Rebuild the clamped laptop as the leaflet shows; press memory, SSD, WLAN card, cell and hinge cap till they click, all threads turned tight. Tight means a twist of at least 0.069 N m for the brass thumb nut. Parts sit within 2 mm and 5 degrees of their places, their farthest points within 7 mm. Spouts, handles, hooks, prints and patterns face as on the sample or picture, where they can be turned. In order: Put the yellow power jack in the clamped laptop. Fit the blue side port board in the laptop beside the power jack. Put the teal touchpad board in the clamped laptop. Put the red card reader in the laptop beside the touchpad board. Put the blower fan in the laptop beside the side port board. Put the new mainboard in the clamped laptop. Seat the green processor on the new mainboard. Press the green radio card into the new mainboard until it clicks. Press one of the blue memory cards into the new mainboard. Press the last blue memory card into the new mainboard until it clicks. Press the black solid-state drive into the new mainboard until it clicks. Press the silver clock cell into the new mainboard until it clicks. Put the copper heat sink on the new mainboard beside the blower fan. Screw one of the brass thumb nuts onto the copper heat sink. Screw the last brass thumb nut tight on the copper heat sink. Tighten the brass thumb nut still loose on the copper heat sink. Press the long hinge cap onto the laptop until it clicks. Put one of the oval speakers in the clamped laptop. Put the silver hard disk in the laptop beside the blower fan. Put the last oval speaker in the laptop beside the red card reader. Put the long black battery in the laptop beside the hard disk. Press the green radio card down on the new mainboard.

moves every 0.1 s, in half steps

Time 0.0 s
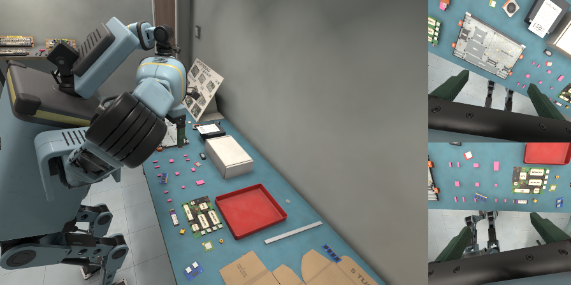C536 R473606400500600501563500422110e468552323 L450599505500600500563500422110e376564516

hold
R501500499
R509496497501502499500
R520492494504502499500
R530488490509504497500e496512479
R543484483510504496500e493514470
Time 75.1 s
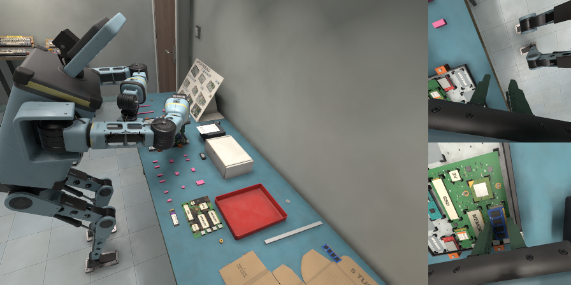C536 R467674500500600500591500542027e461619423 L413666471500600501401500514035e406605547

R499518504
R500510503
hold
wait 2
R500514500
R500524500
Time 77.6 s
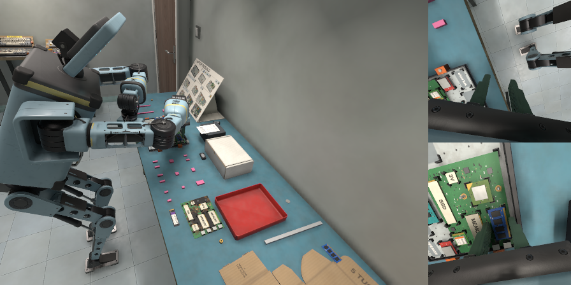C536 R467676501501600500591499542034e460620424 L413666470499600500401499514035e406605547

R500500500
L501500499
R500494500 L504500490
R501488499 L509498477
R503474497 L516498459
R504460490499502501500 L520498444
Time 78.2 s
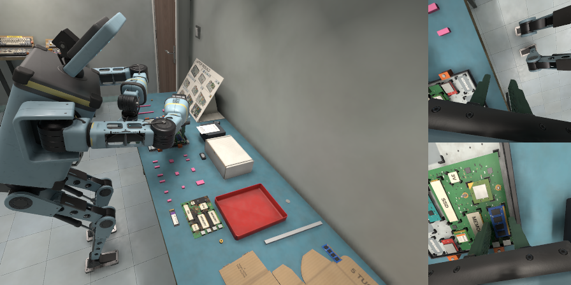C536 R467673501500600500591500542034e461619423 L415666466499600500401499514035e408605543

R514452469497504500500 L523500438
R522454445497506500508 L522502439
R534462418494510500500 L517502452
R546474396493512501500e519480417 L513502468
R550484380490514501500 L507502484
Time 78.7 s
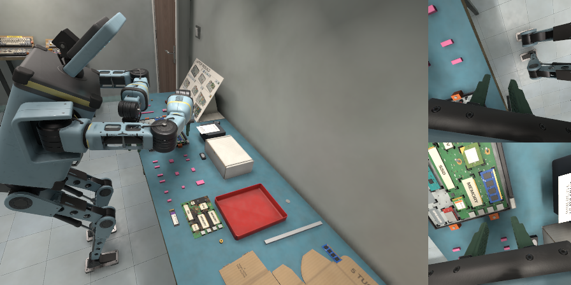C536 R475662484500600496594501535042e465613409 L420666452499600500401499514035e412607529

R552486376490516501500
R552488376492516500500
R552492376492514500500
R555494373489514500500e491490414
R555496373489514500500e486486418
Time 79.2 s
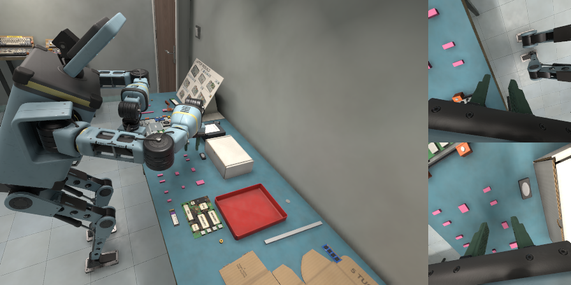C536 R489659450499599488598504522042e465611384 L420666452499600500401499514035e412607529

R553496374490516499500e482488419
R552500376490516499500e481494429
R553502374490514499500e481496438
R553506374490514499500e478498440
R553506374490516499500e479500450
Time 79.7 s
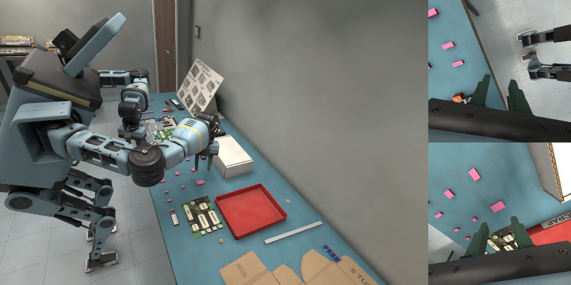C536 R504660416497598480600504507042e460610365 L420667452499600500401499514035e412607529

R555506376490514496500e482500459
R553510377490514496500e482500465
R552514376490514496500e483502469
R549510390492512497500e490498482
R540510407492510497500e497500491
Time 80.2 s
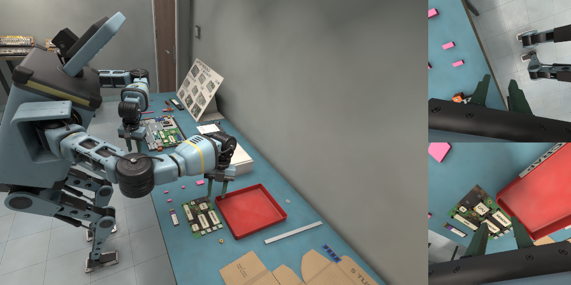C536 R518662383496596472600502494042e455610356 L420667451499600500401499514035e412607529

R529504435494508497500
R517504458497506497500
R509504480
R503502494499500499500
R501500501
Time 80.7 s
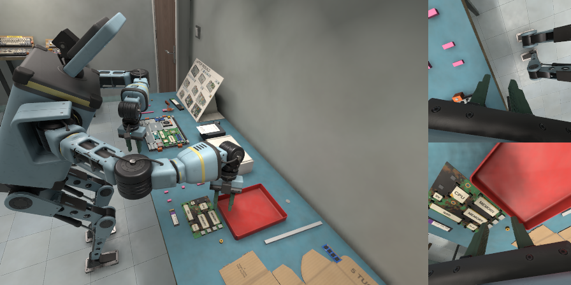C536 R522663373497595470599500490042e455610355 L420666452499600500401499514035e412607529

hold
hold
B500498501
B500494503
B500489506
